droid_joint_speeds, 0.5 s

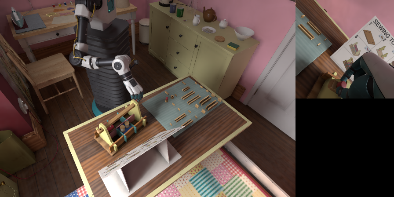R joints 7 44 102 26 -72 28, 475 -484 194, 0 -4 -100, 94 -35 2, 3, tips 16 34 125, 16 59 125, 7 45 62, -11 43 56, -22 42 50. Torso joints 410. Base. Camera 773 -1116 966, -23 63 -74, 93 37 3

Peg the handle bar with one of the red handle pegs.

[-0.01, -0.04, -0.04, -0.03, 0.04, -0.03, 1.00, 0.000, 0.000, 0.000, 0.000, 0.000, 0.000, 0.000, 0.000, 0.000, 0.000, 0.000, 0.000, 0.000, 0.000, 0.000, 0.000, 0.000, 0.000, 0.000]
